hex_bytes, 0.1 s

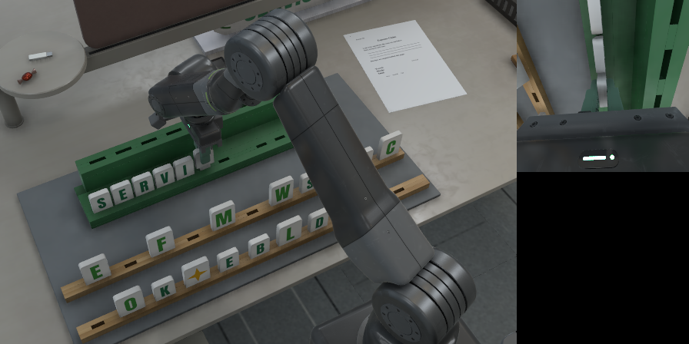R -119 1143 955, 0 100 0, -46 0 89, 11. Base. Camera 1223, 0 78 62, 100 0 0

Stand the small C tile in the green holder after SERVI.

8027FD820800800800FFF800800800
